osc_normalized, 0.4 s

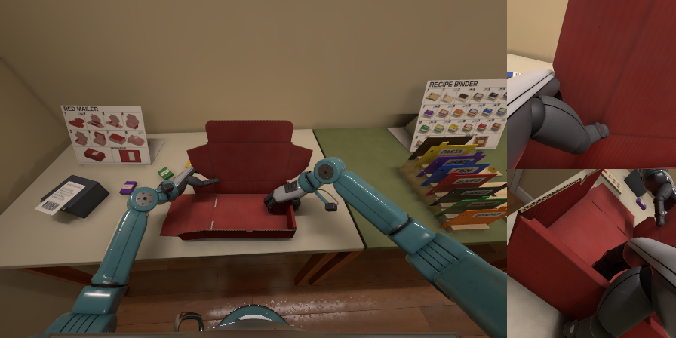R 445 -98 17, 1 1 -100, 5 100 1, 59, tips 15 9 124, 22 83 125, 4 84 125. L 522 132 84, 13 -88 -45, -99 -12 -6, 0, tips 20 -42 122, 21 -53 126, 4 -53 125. Base. Head 0 48. Camera 137 -1 566, 67 0 -74, 0 -100 0

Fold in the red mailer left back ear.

[-0.003, 0.005, -0.027, -0.001, 0.007, 0.001, -0.28, 0.000, 0.000, 0.000, -0.006, 0.004, -0.003, 0.000, 0.008, 0.003, 0.000, 0.000, 0.000, 0.000, 0.000, 0.000, 1.00, 0.000, 0.000, 0.000, 0.000, 0.000, 0.000, 0.000, 0.000, 0.000, 0.000, 0.000, 0.000, 0.000, 0.000]
